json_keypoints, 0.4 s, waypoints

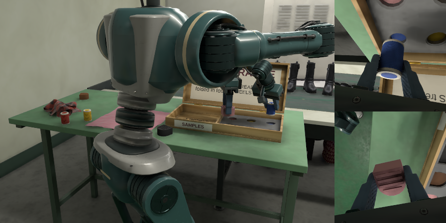R 340 -19 151, 1 -1 -100, 59 80 0, 41. L 612 -25 112, 57 9 -81, -17 98 -1, 34. Base. Camera -487 -734 493, 58 75 -31, 79 -61 0
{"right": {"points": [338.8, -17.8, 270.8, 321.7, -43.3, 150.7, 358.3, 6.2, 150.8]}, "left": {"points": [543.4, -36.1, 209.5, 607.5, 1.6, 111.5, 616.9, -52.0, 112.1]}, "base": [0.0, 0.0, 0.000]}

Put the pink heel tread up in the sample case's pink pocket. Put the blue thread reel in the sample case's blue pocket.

{"right": {"points": [338.6, -17.8, 271.0, 324.8, -39.0, 151.0, 355.0, 1.8, 151.0]}, "left": {"points": [564.9, -23.7, 191.9, 630.3, 6.9, 94.0, 637.2, -32.5, 94.5]}}
